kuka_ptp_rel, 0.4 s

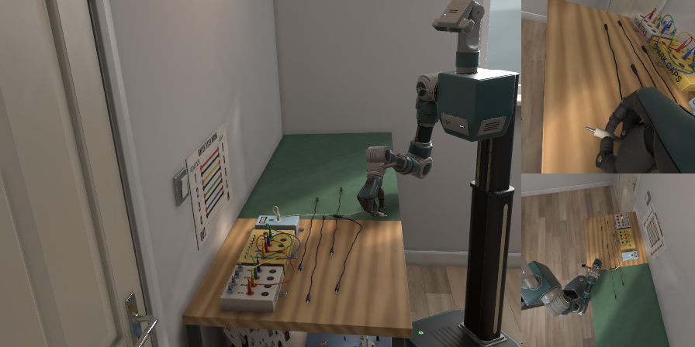R joints -2 14 -21 124 25 -78 9, 399 -2 47, -11 25 -96, 90 43 1, 0, tips 18 35 106, 19 56 108, 6 44 64, -10 42 57, -22 41 52. Torso joints 796. Base. Camera 1286 1449 851, -29 -89 -34, -94 33 -8

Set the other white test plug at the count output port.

PTP_REL {A1 14.76, A2 0.33, A3 -5.68, A4 -3.13, A5 -2.42, A6 -8.84, A7 -4.89}
GRIP(0.4)
